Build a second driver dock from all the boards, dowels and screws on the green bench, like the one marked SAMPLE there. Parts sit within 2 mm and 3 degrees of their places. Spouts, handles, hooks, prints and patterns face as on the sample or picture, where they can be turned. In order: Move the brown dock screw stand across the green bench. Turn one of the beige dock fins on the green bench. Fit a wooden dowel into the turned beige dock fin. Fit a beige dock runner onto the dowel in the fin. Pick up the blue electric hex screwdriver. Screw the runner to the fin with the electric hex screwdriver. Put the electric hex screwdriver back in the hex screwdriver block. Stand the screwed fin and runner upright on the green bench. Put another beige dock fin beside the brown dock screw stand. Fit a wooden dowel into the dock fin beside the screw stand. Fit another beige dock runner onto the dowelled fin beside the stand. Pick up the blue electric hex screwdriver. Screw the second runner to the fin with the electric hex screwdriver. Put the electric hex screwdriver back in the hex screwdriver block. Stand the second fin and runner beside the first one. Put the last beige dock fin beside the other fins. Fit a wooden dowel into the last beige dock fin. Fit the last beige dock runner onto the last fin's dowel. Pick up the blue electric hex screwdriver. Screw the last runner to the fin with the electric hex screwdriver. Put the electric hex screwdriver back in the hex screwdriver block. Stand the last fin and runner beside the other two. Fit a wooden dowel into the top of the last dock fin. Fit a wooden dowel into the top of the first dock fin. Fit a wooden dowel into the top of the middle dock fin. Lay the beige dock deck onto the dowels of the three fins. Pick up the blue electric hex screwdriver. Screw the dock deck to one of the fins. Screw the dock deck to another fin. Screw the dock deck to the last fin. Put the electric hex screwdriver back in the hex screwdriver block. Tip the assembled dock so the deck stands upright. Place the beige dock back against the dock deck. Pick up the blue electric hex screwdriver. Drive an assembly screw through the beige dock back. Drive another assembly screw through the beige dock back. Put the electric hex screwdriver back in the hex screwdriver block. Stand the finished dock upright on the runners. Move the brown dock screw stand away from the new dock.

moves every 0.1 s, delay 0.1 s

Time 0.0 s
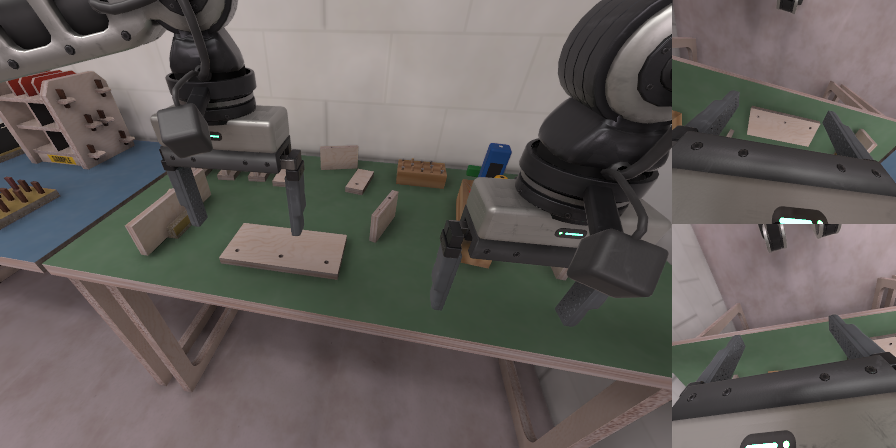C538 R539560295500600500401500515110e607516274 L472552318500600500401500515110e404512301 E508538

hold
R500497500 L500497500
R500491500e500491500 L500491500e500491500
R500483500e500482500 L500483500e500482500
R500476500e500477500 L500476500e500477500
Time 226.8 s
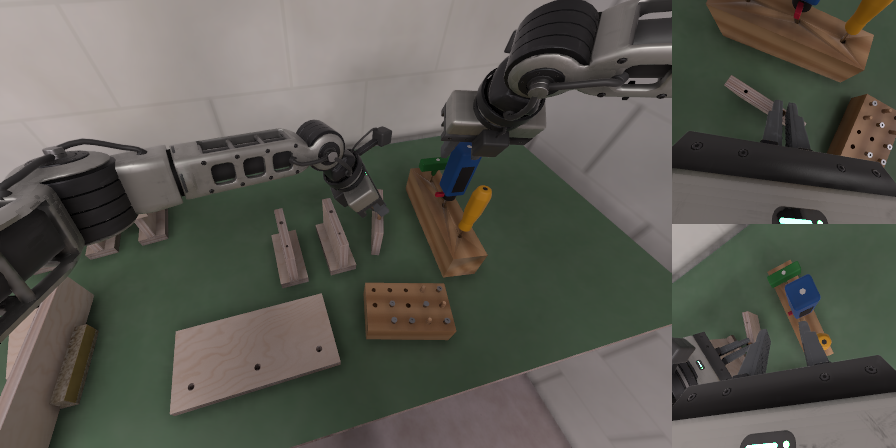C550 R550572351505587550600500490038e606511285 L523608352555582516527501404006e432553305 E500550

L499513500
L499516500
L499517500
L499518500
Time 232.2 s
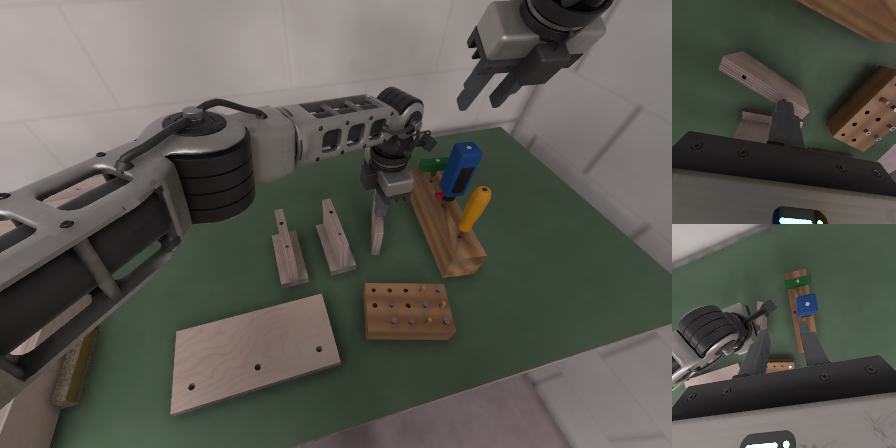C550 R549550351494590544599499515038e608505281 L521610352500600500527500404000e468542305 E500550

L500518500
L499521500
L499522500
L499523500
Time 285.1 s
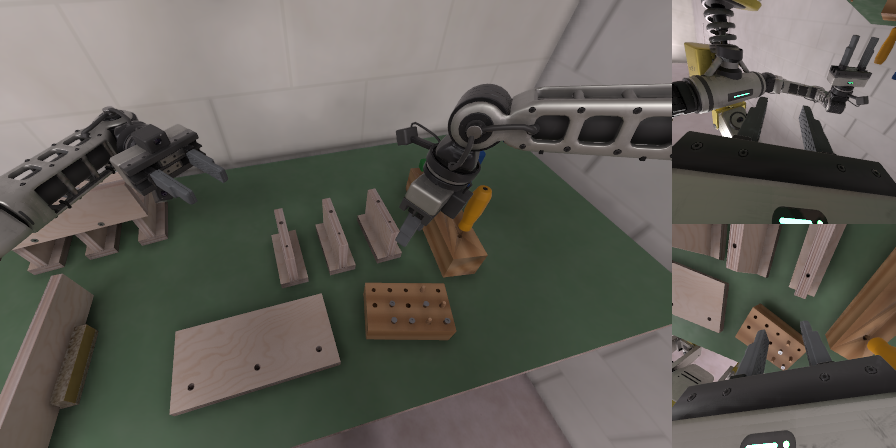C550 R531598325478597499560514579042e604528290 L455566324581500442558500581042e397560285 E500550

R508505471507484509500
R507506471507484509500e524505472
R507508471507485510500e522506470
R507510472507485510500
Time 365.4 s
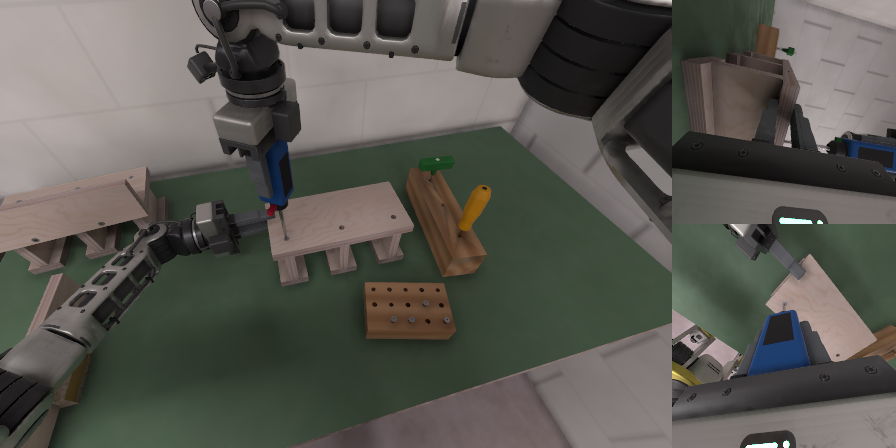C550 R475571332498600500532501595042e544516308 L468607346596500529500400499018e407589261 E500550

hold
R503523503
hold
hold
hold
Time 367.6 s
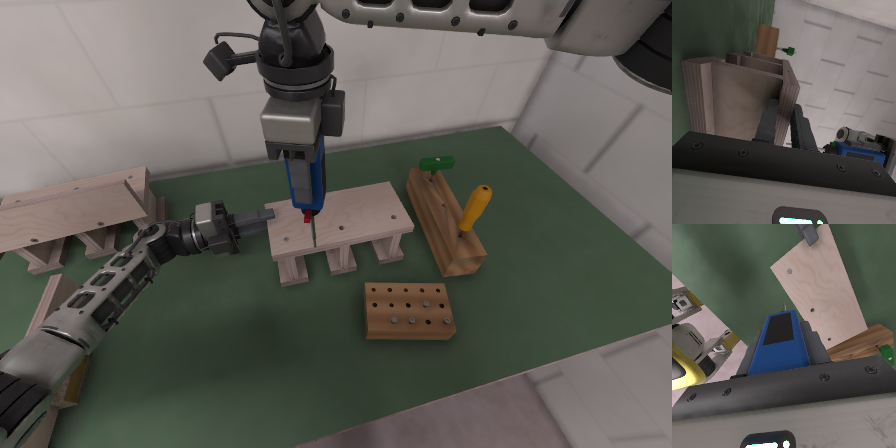C550 R494565319500600500509500600042e565512307 L468606346596500529500400500018e407589260 E500550

R548509470499491499500
R547512471499491500500
R546515472500491500500
R542521474500491500500
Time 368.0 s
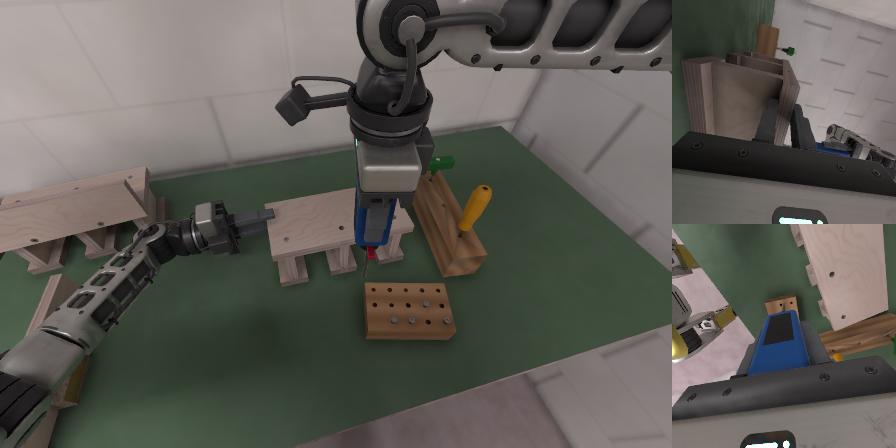C550 R514570307499600501496499600042e586516301 L468606346596500529500400500018e407589260 E500550

R535526477499491499500e534513483
R523526485499493499500e522512488
R513521492e512510493
R505513497500498500500e505507497
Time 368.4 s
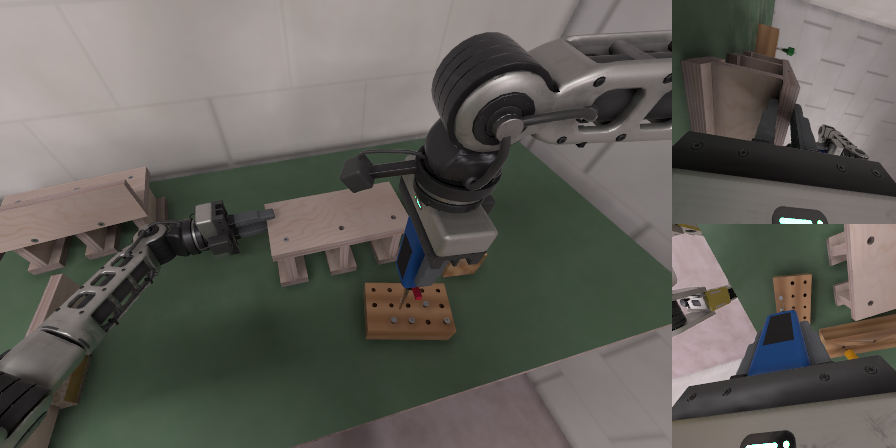C550 R525580300500600500486500599042e597521295 L468606346596500529500400500018e407589260 E500550

R501506499e502502499
R500501500
hold
hold
hold
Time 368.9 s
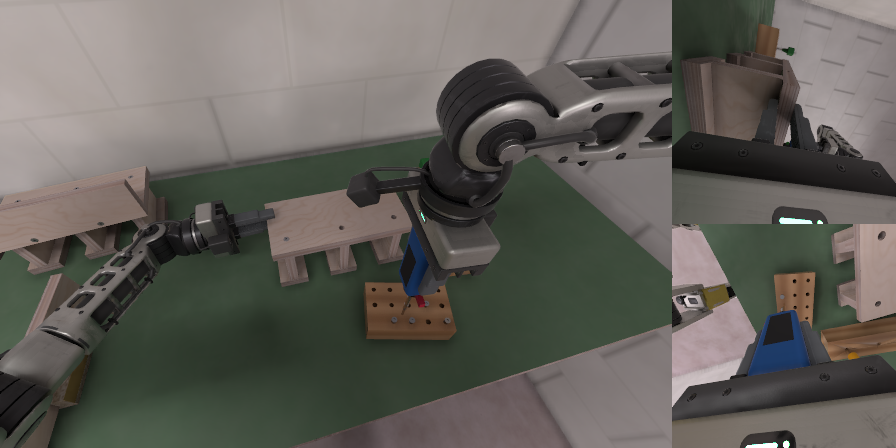C550 R526582300500600500485500599042e597521295 L468606346596500529500400500018e407589260 E500550

R497501500
R495502499
R493504498
R493505498
R495506498
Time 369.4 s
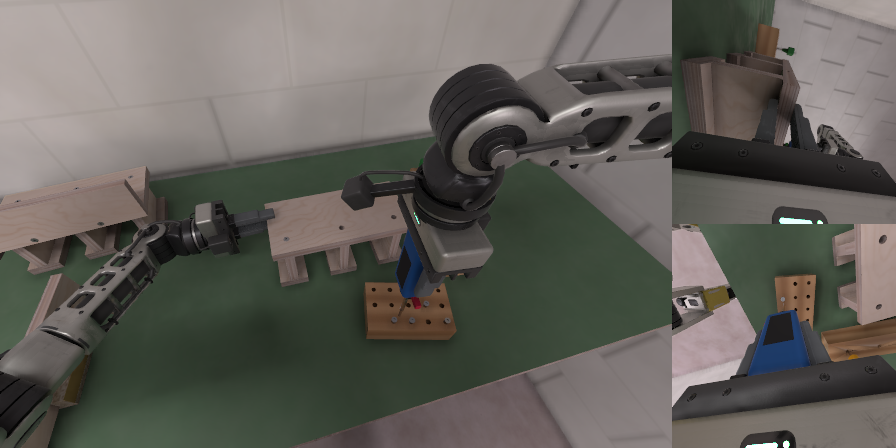C550 R524583299500600500485500599042e595522297 L468606346596500529500400500018e407589260 E500550

R498505499
R499506500
R499506501
R500506500
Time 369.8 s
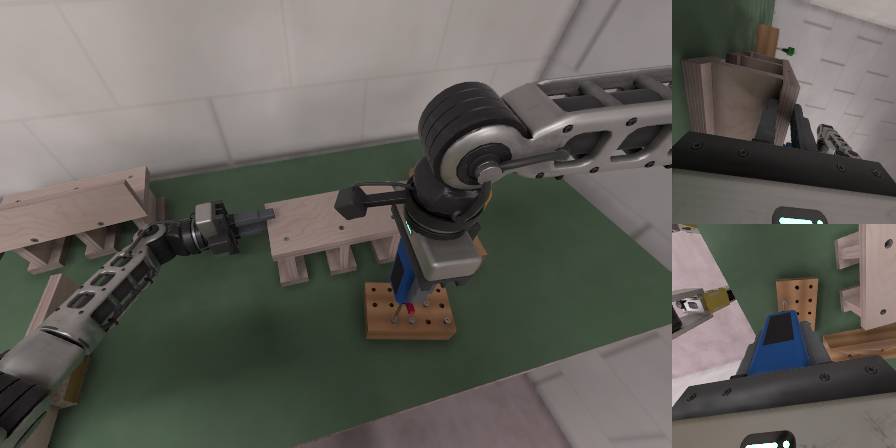C550 R522586299500600501485499599042e594524297 L468606346596500529500400500018e407589260 E500550

R500507500
R500506500
hold
R501506500
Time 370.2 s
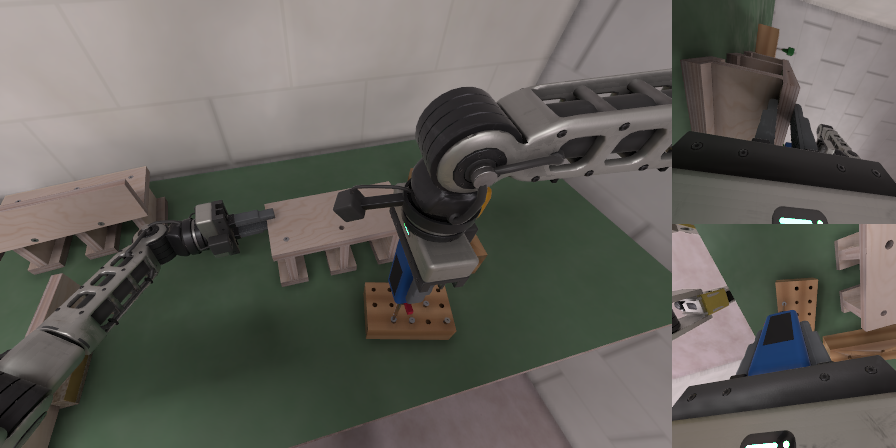C550 R522586299500600501485499599042e594524298 L468606346596500529500400500018e407589260 E500550

hold
hold
hold
R500506500
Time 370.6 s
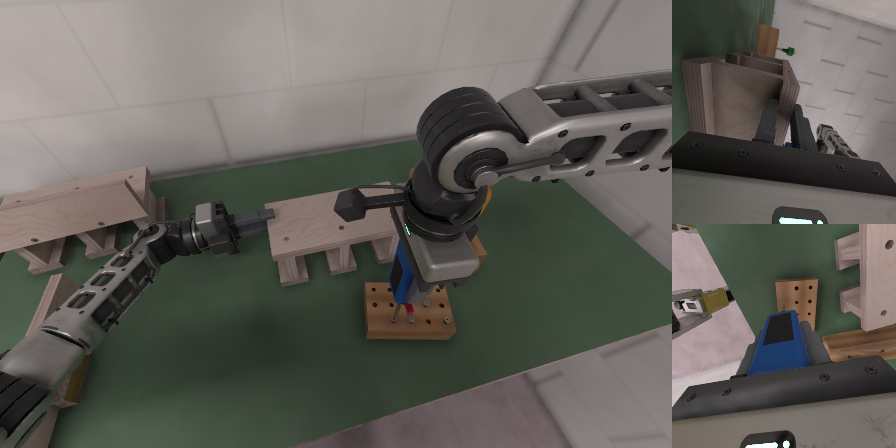C550 R523586299500600501485499599042e594524297 L468606346596500529500400500018e407589261 E500550

hold
R500502500
R501497500
R500486500
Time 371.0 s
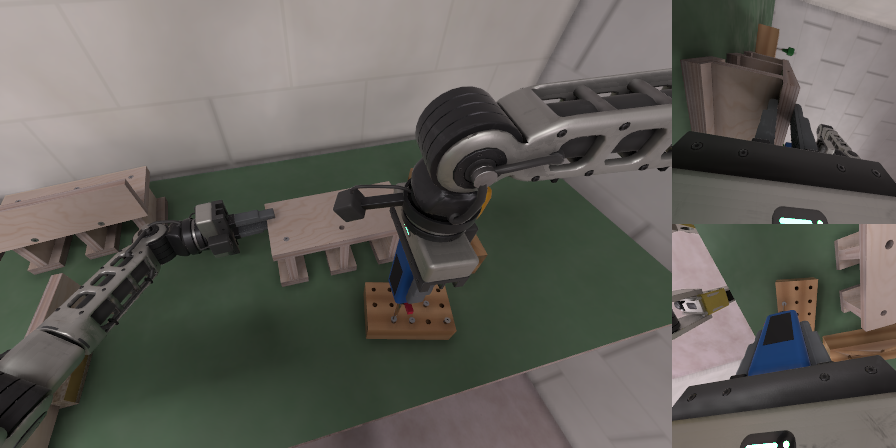C550 R523586299500600500485500599042e594524297 L468606346596500529500400500018e407589260 E500550

R500473500
R499465500
R499463501
R497466505500503500500
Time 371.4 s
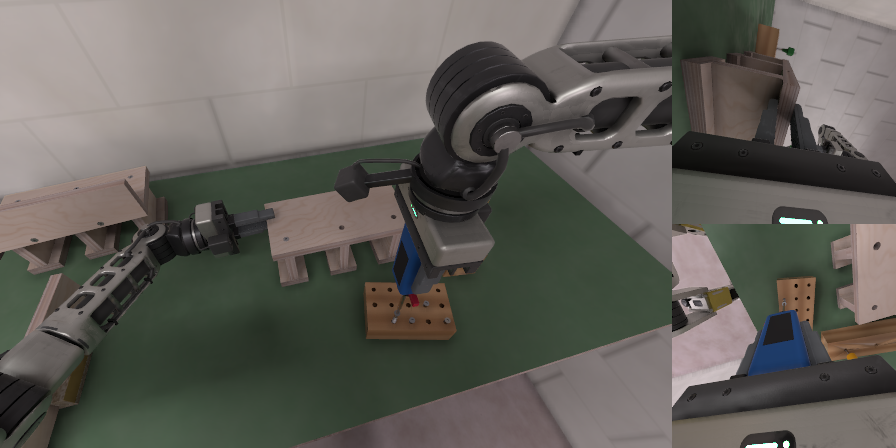C550 R523575299500600500485500599042e595517296 L468606346596500529500400500018e407589260 E500550

R495471510500507500500
R489472521499512500500
R482470533499515500500e479482508
R477473543500517500500e472483511
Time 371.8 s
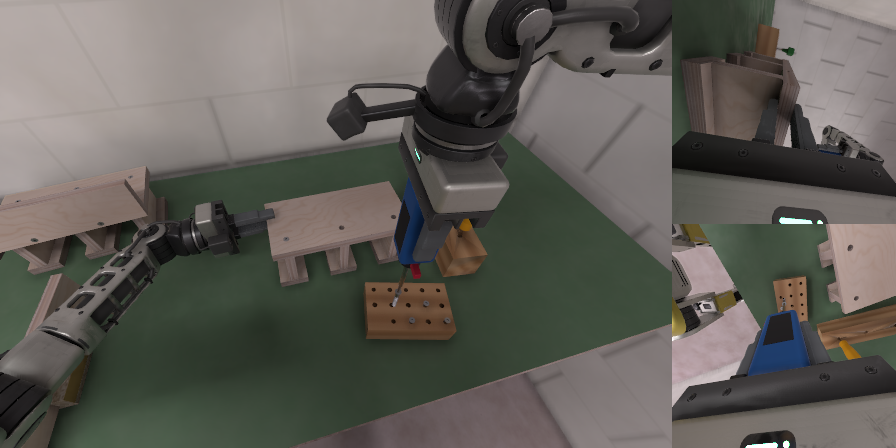C550 R519562305500600499498501600042e589511298 L468606346596500529500400500018e407589260 E500550

R475480547501518500500e468488512
R474488550501518500500e464493513
R474492550500517500500e463496512
R477496543500514500500
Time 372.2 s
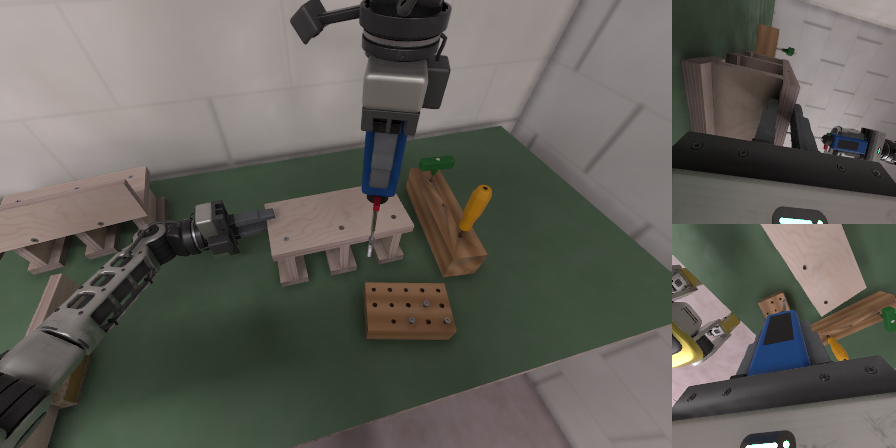C550 R509555325500600499523501597042e575507303 L468606346596500530500400500018e407589260 E500550

R483500533501511500500
R490504520501507500500
R496505508
hold
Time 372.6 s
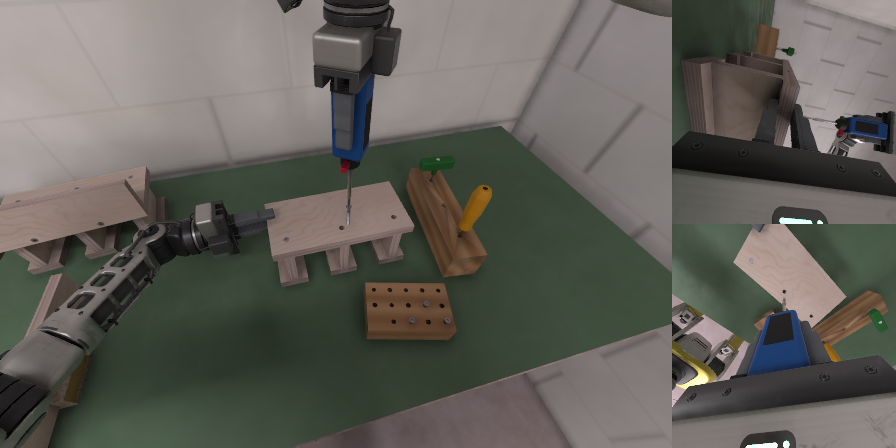C550 R503555337500600499537501593042e567508305 L468606346596500530500400500018e407589260 E500550

R500501500
hold
hold
hold
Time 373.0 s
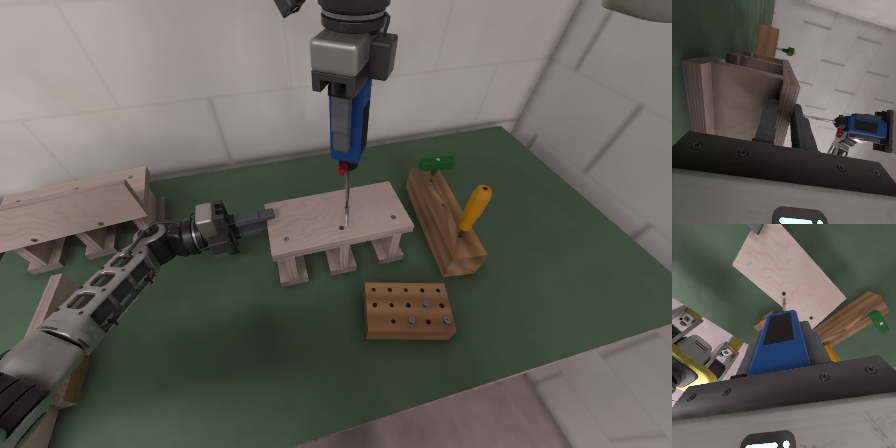C550 R503556337500600499537501593042e567508305 L468606346596500529500400500018e407589260 E500550

R498500502
R496502503
R494504503
R495505503
R497506502
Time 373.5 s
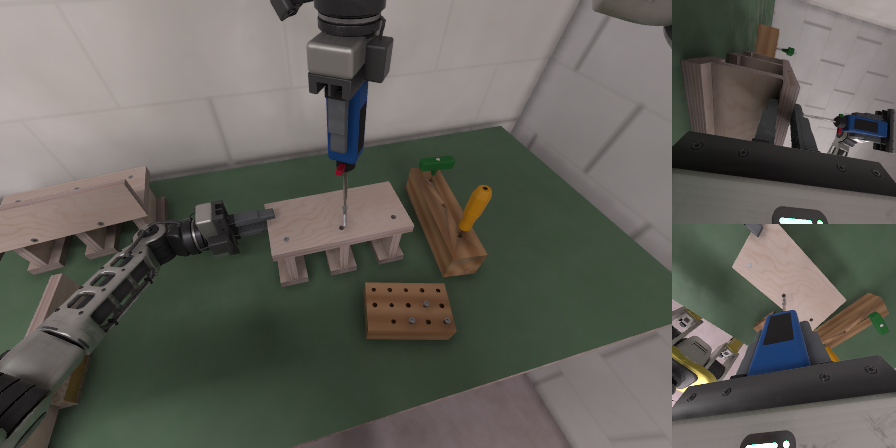C550 R501557338500600499537501593042e565509306 L468606346596500529500400500018e407589260 E500550

R499507501
R500507500
R500507500
R500508500
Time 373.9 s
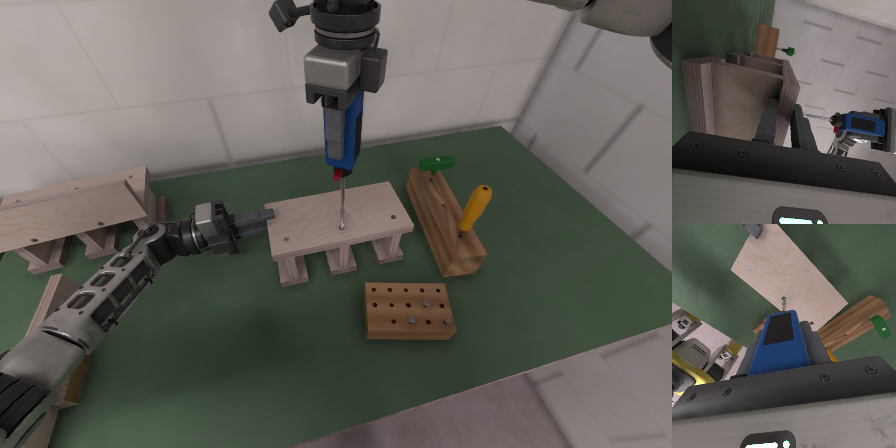C550 R501560338500600499537501593042e565511306 L468606346596500529500400500018e407589260 E500550

R500508501
R500508501
R499508500
R499508500
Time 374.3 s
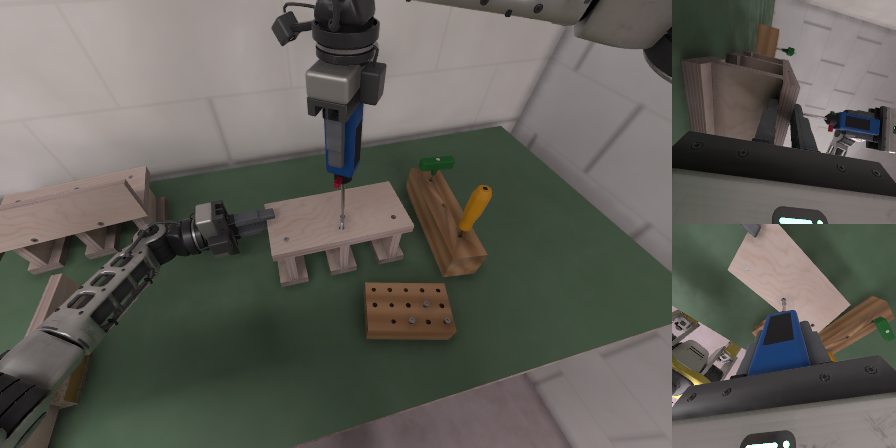C550 R501564338500600499537501593042e565512307 L468606346596500529500400500018e407589260 E500550

R499509500
hold
hold
hold
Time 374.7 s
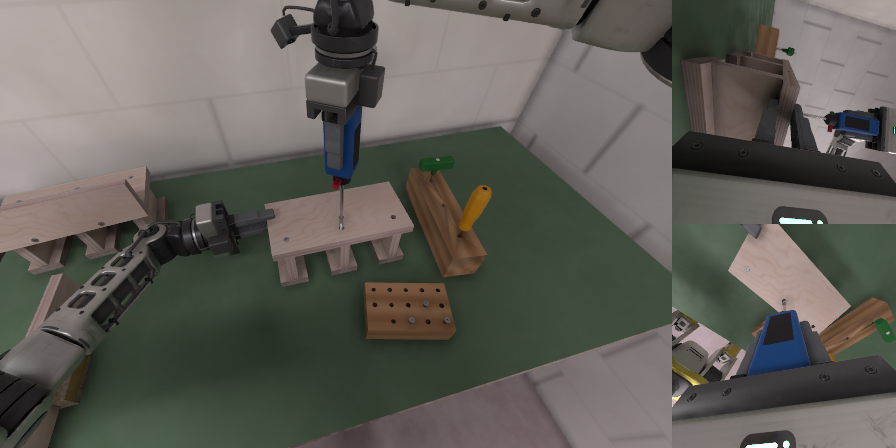C550 R500564338499600500536500593042e565513307 L468607346596500529500400500018e407589261 E500550

hold
hold
R501508501
R503512502
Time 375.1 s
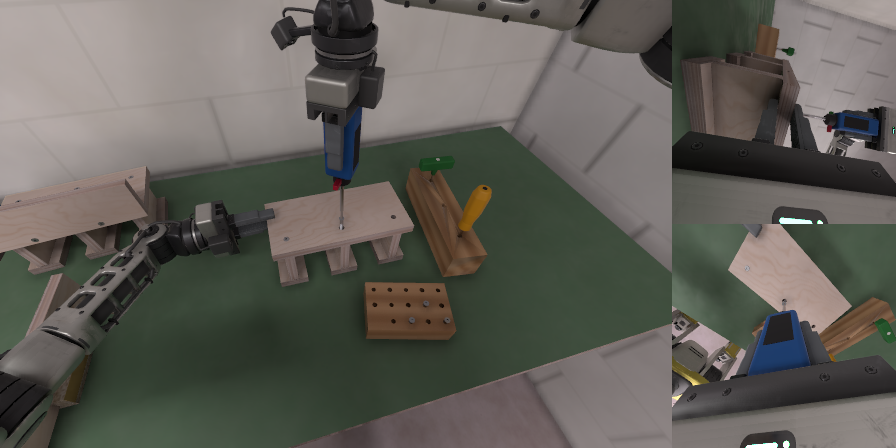C550 R500564338500600499536501593042e565513307 L468606346596500529500400500018e407589261 E500550

R505517502
R505521502
R504523502
hold
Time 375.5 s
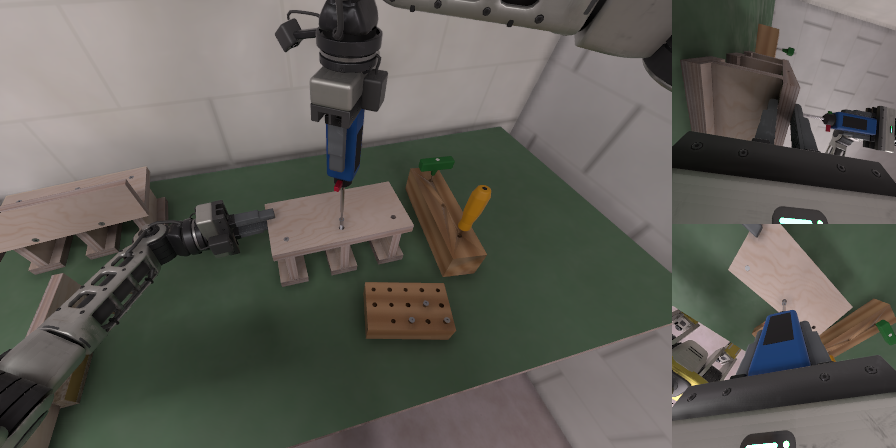C550 R501565339498600499535501594042e567514308 L468607346596500530500400500018e407589261 E500550

hold
hold
R503522503
hold
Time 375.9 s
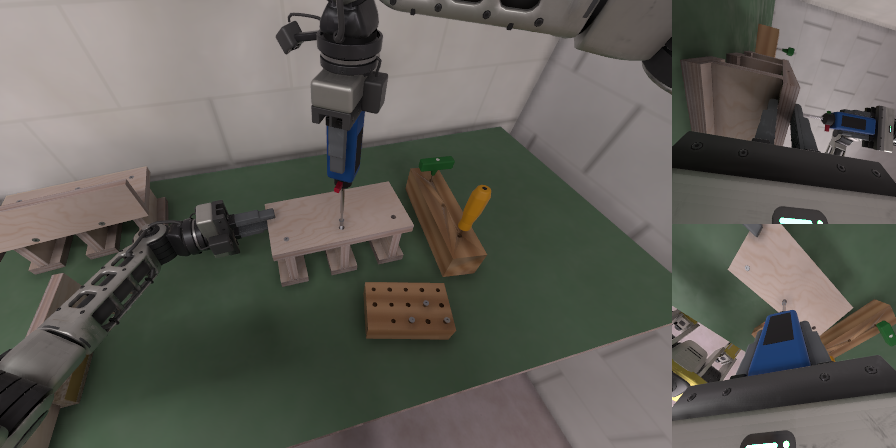C550 R501566338498600499535502594042e567514308 L468607346596500530500400500018e407589261 E500550

hold
R504521502
R504521502
R503521502
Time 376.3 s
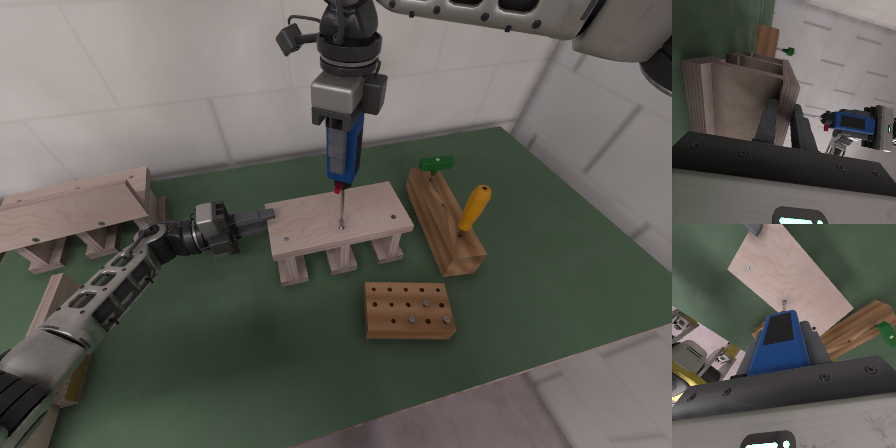C550 R501566338498600499535502594042e567514308 L468607346596500530500400500018e407589261 E500550

R503521502
R503522502
hold
R504522503
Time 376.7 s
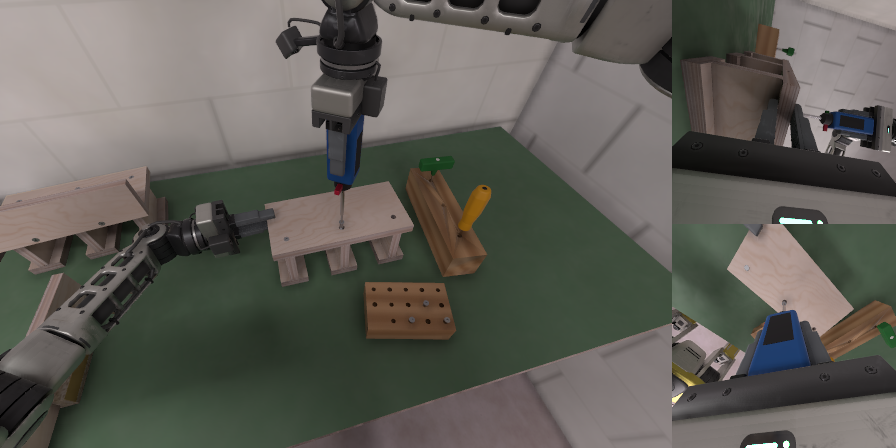C550 R501567338498600499534501594042e567515308 L468607346596500530500400500018e407589261 E500550

R504522503
R504522503
R503522502
R503522502
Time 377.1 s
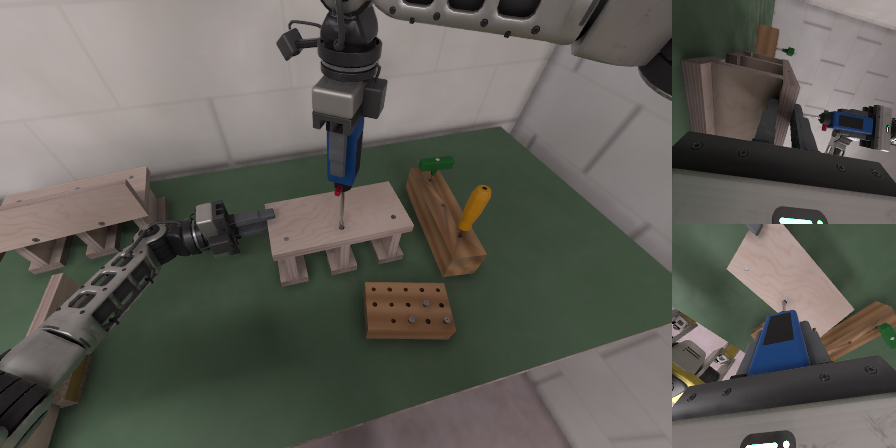C550 R501568339498600499534502594042e567515308 L468607346596500530500400500018e407589261 E500550

R503523502
hold
hold
R504523503
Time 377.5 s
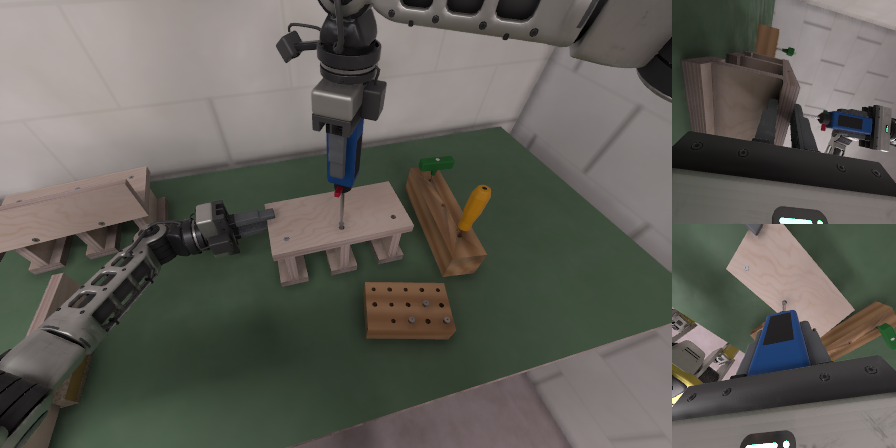C550 R501568338498600499534501594042e567515308 L468607346596500530500400500018e407589261 E500550

hold
hold
R503523502
hold
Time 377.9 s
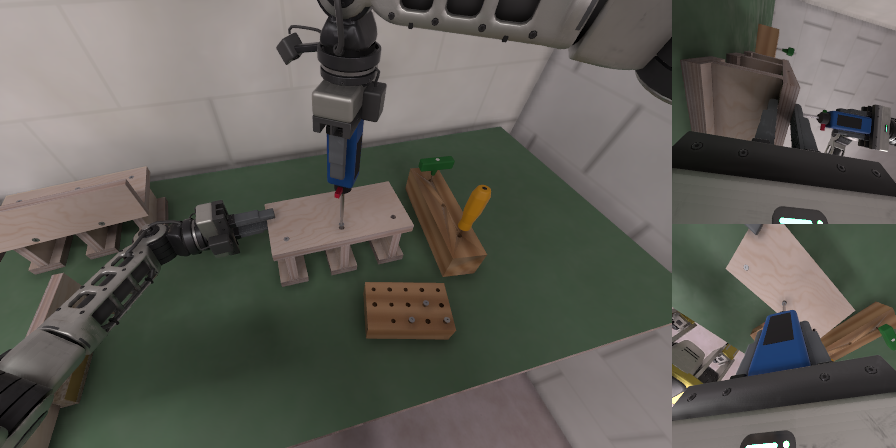C550 R501569339498600499534502594042e567516308 L468607346595500530500400500018e407589261 E500550

hold
R504523503
hold
R504523503
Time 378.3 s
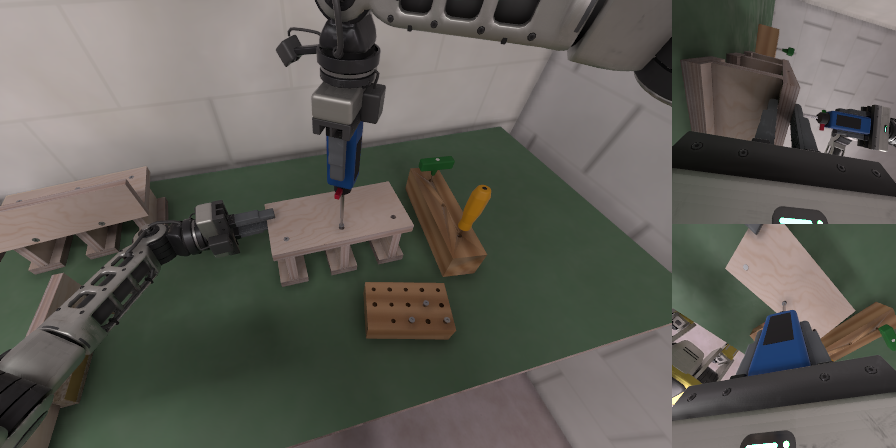C550 R501569339498600499533502594042e567516308 L468607346596500530500400500018e407589261 E500550

hold
R504523503
hold
R504523503
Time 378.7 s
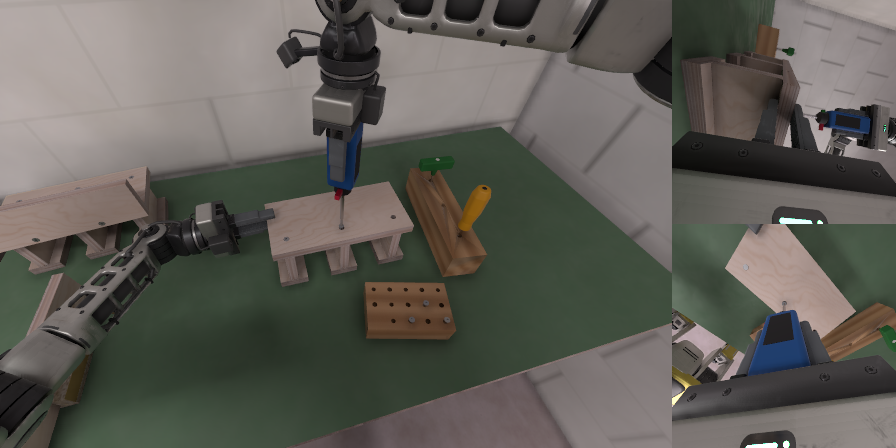C550 R501570339498600499533502594042e567516308 L468607346596500530500400500018e407589261 E500550

R504523503
R504523503
R504523503
R504523503
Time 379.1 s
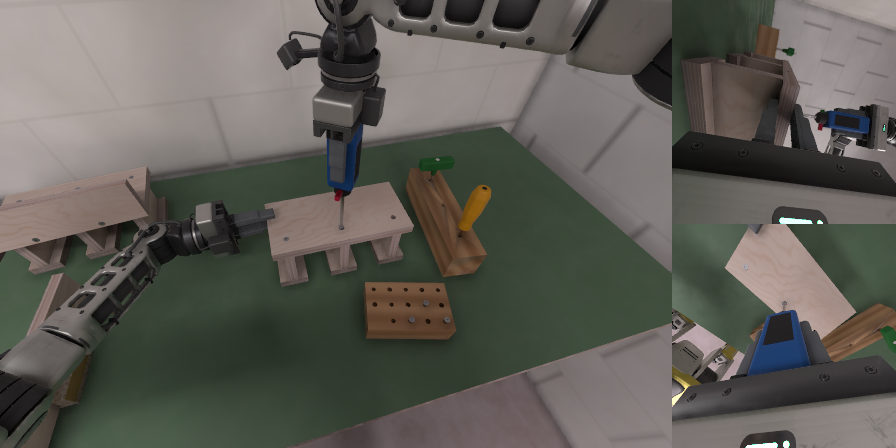C550 R501570339498600499533502594042e567516308 L468607346595500530500400500018e407589261 E500550

R504523503
R504523503
R504523503
R504523503
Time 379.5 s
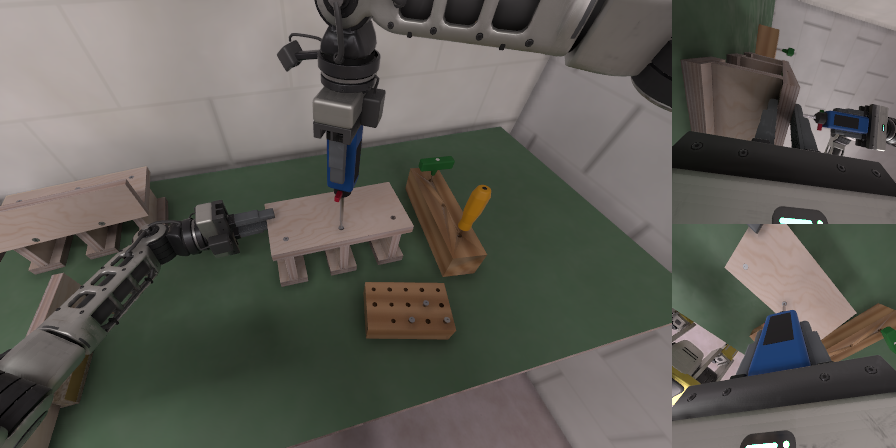C550 R501571338498600499533502594042e567517308 L468607346595500530500400500018e407589261 E500550

R504523503
R504523503
R504523503
R504523503
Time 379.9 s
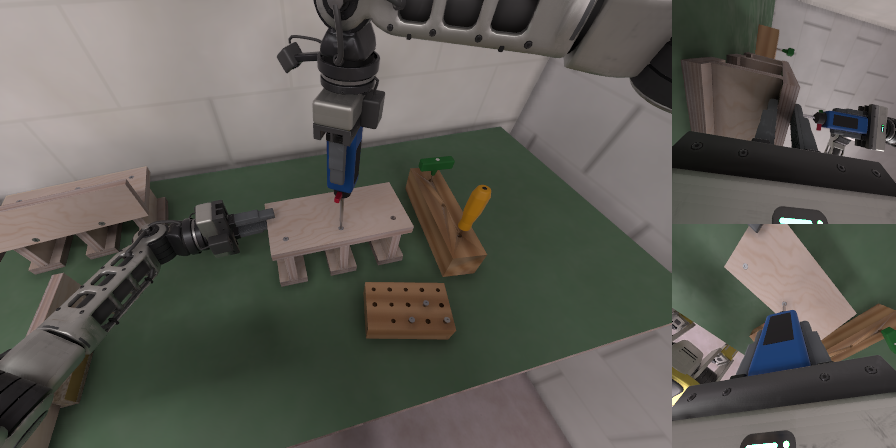C550 R501571338498600498532502595042e567517308 L468607346595500530500400500018e407589261 E500550

R504523503
R504524503
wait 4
R504522503
R503519503
R502514503
R501509502
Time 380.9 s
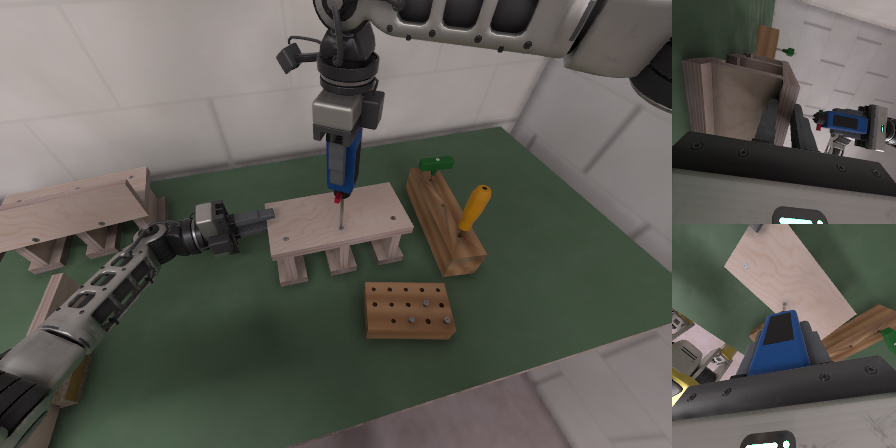C550 R501571338498600499532502595042e567517308 L468606346595500530500400500018e407589261 E500550

R501505502501503498500
R500501502501501498500
R501499502501498499500
R501497502501494499500
